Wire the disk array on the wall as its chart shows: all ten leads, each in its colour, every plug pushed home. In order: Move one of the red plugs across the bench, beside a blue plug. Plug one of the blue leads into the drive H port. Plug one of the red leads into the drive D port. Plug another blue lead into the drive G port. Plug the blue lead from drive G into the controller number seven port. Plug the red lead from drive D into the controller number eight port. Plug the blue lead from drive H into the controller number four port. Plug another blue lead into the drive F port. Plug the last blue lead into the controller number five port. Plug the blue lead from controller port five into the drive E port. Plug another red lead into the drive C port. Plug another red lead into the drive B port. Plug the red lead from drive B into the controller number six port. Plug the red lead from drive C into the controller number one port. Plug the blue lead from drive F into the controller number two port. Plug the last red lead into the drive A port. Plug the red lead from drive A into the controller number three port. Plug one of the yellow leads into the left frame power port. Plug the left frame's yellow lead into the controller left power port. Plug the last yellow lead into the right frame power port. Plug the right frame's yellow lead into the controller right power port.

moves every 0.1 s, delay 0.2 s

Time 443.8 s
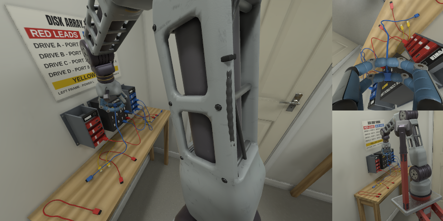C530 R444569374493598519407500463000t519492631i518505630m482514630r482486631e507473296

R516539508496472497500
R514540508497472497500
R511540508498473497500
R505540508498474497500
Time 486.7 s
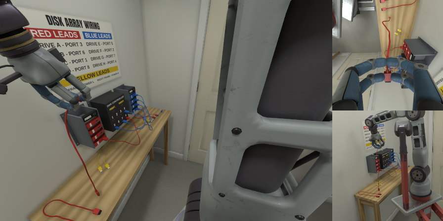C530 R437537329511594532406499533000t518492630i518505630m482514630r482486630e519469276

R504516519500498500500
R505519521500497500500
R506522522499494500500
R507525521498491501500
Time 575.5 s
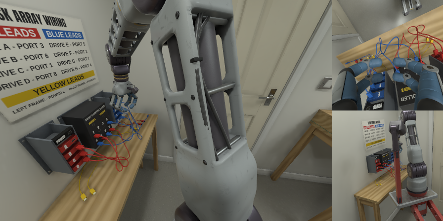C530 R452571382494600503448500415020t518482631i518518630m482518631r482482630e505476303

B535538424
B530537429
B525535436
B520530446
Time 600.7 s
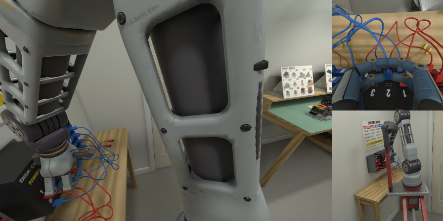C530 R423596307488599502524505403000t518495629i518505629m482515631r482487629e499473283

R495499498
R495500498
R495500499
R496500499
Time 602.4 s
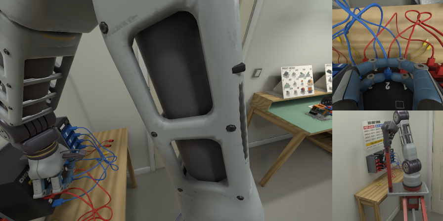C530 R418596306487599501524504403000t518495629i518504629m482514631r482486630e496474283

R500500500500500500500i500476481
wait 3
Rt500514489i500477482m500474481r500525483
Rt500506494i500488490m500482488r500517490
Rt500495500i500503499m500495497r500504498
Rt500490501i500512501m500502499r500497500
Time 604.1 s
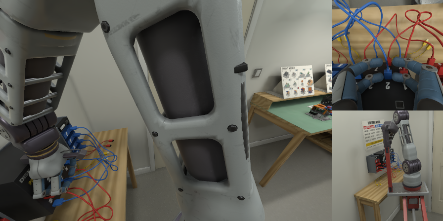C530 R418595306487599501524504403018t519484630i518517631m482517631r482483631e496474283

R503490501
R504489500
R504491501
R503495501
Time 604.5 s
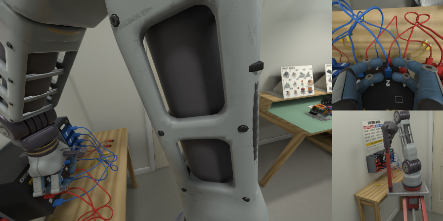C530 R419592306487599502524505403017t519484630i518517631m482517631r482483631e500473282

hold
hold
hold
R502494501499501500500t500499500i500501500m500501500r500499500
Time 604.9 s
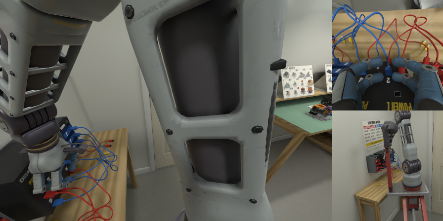C530 R420590307487599502524505403017t519484630i518517631m482517631r482483631e501472282

R505487502499503500500
R511477506499509500500t500499500
R515472513499515500500
R520469522498524500500
R522471529498532499500
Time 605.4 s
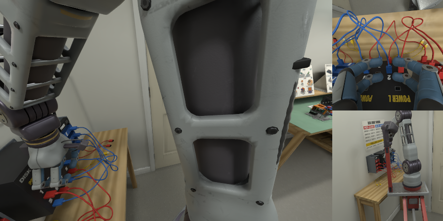C530 R423584308487599502516504401019t519483630i518518631m482518631r482482631e508471280

R523476536498538500500
R520481540499541500500
R514488544499542500500
R507493547499543499500
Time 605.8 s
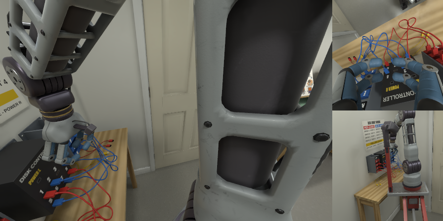C530 R432573321488599504469500405019t519482631i518518631m482518631r482482631e516470279

R502498550499543499500
R498500552500543499500
R495503553500544499500
R494505552500545499500
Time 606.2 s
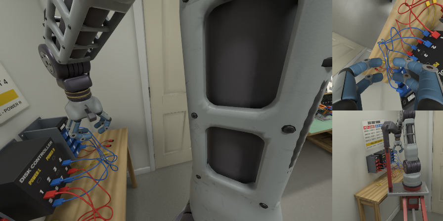C530 R435570341493599508420499440019t519482631i518518631m482518631r482482631e509471286

R491511549500545500500
R488517546500545500500
R485524544500546500500
R484529543500547500500
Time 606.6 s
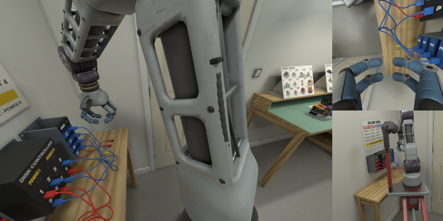C530 R433573362500600509400500500019t519482631i518518631m482518631r482482631e497477300

R484533541500547500500
R484535539501546500500
R485540533501543500500
R486545525501540501500
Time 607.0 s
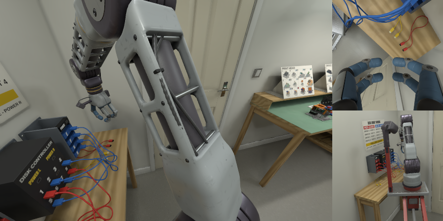C530 R427585379506600506421501562020t519482631i518518631m482518631r482482631e483488316

R488551515501535501500
R489556507501531501500
R490560502500528500500
R491559500500525500500
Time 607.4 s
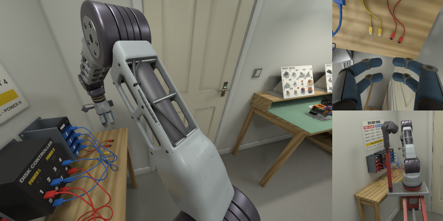C530 R421605389509600503465500594020t519482631i518518631m482518631r482482631e473501327

R492554499501519501500
R494547498501513501500
R496534498
R497521499500502500500
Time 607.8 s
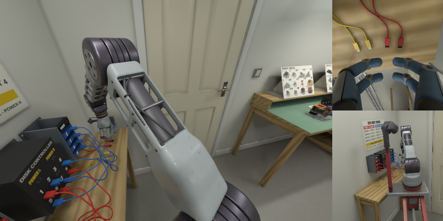C530 R418628389509600500497500600020t519482631i518518631m482518631r482482631e466512334

R498509499
hold
hold
hold
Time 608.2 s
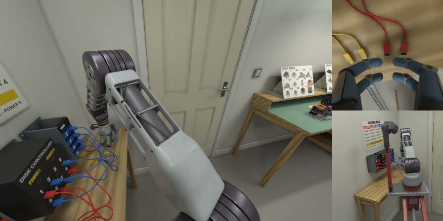C530 R417636388509600500501500600020t519482631i518518631m482518631r482482631e464516335

hold
R495502500500501500500
R488506500500503500500
R479512500500505500500
R474515500500506501500
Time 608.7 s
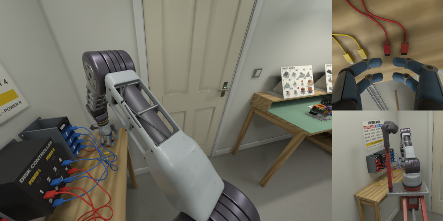C530 R415637388509600500501500600020t519482631i518518631m482518631r482482631e462517335

R475517500500505501500
R481516500500504500500
R489513500
R495508500
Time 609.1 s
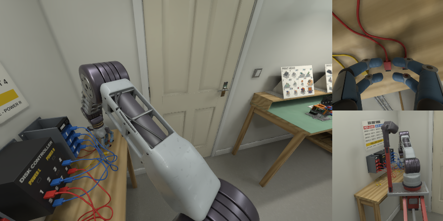C530 R406643388509600499509500600020t519482631i518518631m482518631r482482631e456526337

R498504500
hold
hold
hold
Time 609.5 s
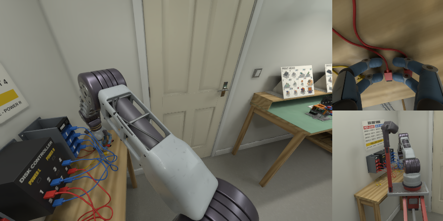C530 R403645388509600499510500599019t519483630i518518630m482518631r482482631e455528337

hold
R500500500
R500499500
R501498500
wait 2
R501501501
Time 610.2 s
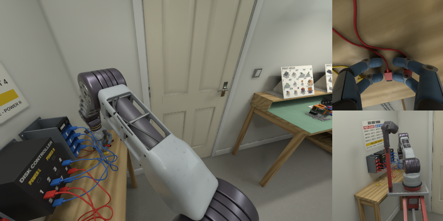C530 R404645388509600499510500599019t519483630i518518631m482518631r482482631e455528337

R501502501
R500503501
hold
hold
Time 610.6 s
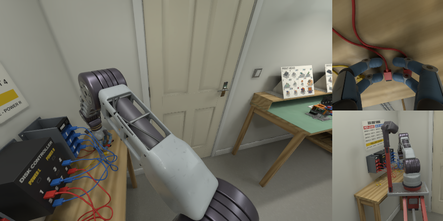C530 R404645389509600499510500599019t519483630i518518630m482517631r482482631e455528337

hold
hold
Rm500501500
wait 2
Rt500504500i500497500m500497500r500504500
Rt500505500i500495500m500496500r500505500
Rm500496500r500505500
R500502499t500503500i500495500m500495500r500505500
Rt500503500i500495500m500501500r500500499
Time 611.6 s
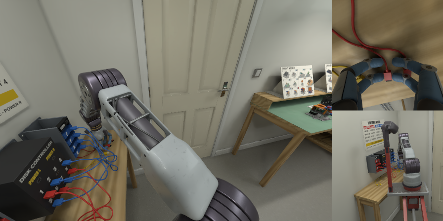C530 R404645389509600499510500599012t519486630i518515630m482516630r482485631e455528337

Rt500503500i500495500m500501500r500499499
Rt500503500i500495500
Rt500503500i500495500
Rt500504500i500495500
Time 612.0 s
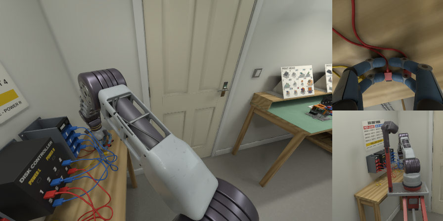C530 R404645388509600499510500599003t519490630i518509631m482517631r482485631e455528337

Ri500495500
Rt500504500i500494500
R501503500500500500500t500506495i500489493m500490495r500510495
Rt500512490i500480485m500480488r500520488
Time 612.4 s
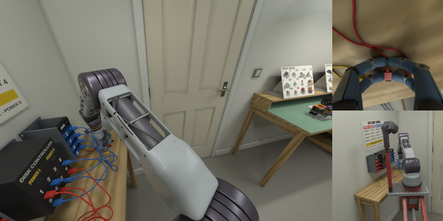C530 R404645389508600499510500599000t519492632i518507632m482517631r482485630e455528337

Rt500514489i500478482m500479487r500521487
Ri500478483m500479487
Rt500515489i500477482m500478486r500522486
R500500499r500523486
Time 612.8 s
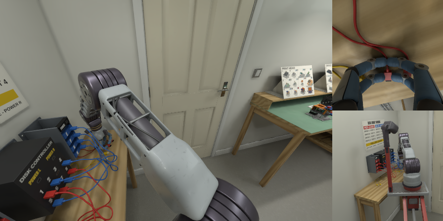C530 R404645389508600500510500599000t519492631i518506631m482515629r482486629e455528337

R500496499t500515488i500476481m500477485r500524485
R500491499t500516488m500476485r500524484
R500485500t500517487i500475479m500475483r500525482
R500483500i500474479
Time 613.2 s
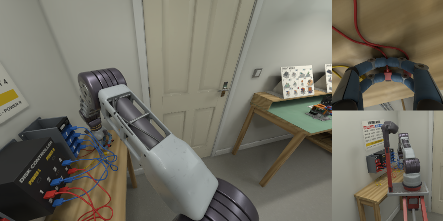C530 R404644388509600499510500599000t519492631i518506631m482515630r482487630e456527337

R501486500t500517486i500473478m500474482r500526481
R501492500
R500496500
hold
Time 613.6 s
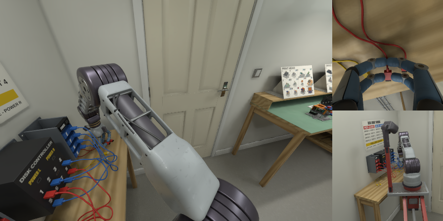C530 R404638388509600499510500599000t519493631i518505631m482514630r482487630e457524336

hold
hold
R501496501
R501489502500498500500
R503478503500496500500
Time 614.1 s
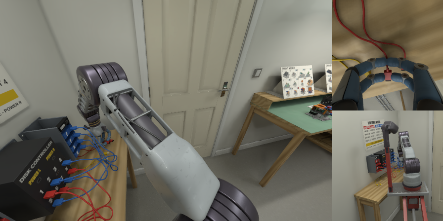C530 R404638388509600499510500599000t519493631i518505631m482514630r482487630e457523335

R504469504500494500500
R506457506500492499500
R507449507500490499500
R508443508500488499500
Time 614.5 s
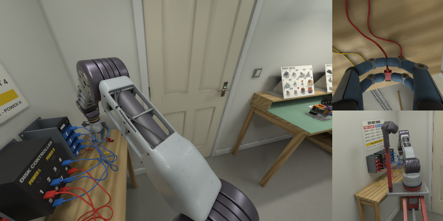C530 R405628390509600500504500600000t519493631i518505631m482514630r482487630e461517334

R509442508500487498500
R511443508500486497500
R513444507500485496500
R516445506501483495500
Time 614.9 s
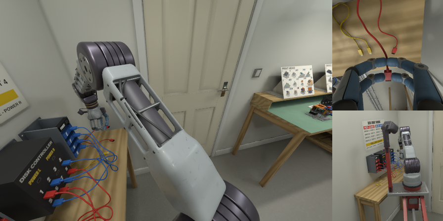C530 R409604393510599502486500599000t519493631i518505631m482514630r482487630e467508330

R518446505502481495500
R519445504502480494500
R520446505503480494500
R520446505503480494500
